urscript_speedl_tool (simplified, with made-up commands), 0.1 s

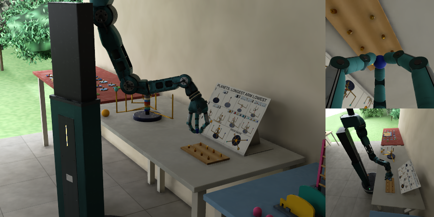R 169 653 1883, 0 100 0, -86 1 51, 16, tips 0 -16 151, 14 8 151, -14 8 151. Base. Camera 769, 0 28 96, 100 0 0

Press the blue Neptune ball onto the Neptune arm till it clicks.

speedl(in_tool([-0.145, 0.148, -0.077, 0.00, 0.02, -0.20]), a=5)
rq_move(253)
set_thumb([0.000, 0.000, 0.000])
set_index([0.000, 0.000, 0.000])
set_middle([0.000, 0.000, 0.000])
set_base([0.000, 0.000, 0.00])
